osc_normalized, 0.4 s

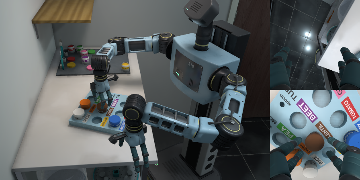R 495 -151 910, 0 0 -100, -9 100 -1, 56, tips 19 -37 131, 19 36 131, -19 36 131, -19 -37 131. L 532 238 949, 0 0 -100, 0 -100 0, 112, tips 19 66 131, 19 -66 131, -19 -66 131, -19 66 131. Base. Camera 835 772 1676, -40 -71 -58, -88 48 2

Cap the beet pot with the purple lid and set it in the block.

[-0.002, 0.000, 0.003, 0.000, 0.000, 0.000, -0.02, 0.000, 0.000, 0.000, 0.000, 0.000, 0.000, 0.000, 0.000, 0.000, 0.000, 0.000, 0.000, 0.000, 0.000, 0.000, 0.000, 0.000, 0.000, -1.00, 0.000, 0.000, 0.000, 0.000, 0.000, 0.000, 0.000, 0.000, 0.000, 0.000, 0.000, 0.000, 0.000, 0.000, 0.000]
